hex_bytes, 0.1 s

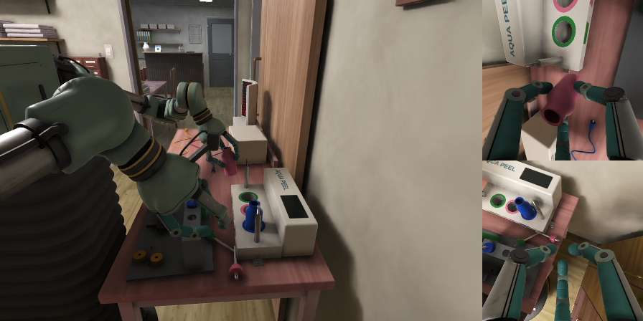R -45 275 348, 51 82 26, 3 28 -96, 23, tips 0 -20 147, 17 10 146, -17 10 146. L -36 349 770, 49 87 -1, -68 38 -62, 40, tips 0 28 146, 22 -14 145, -26 -14 146. Base. Camera 475, 1 42 91, 100 -2 0

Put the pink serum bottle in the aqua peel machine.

800800800800800800D568008008008008008008008008008C87E97887D582383CD39800800800800800800800800800800800800
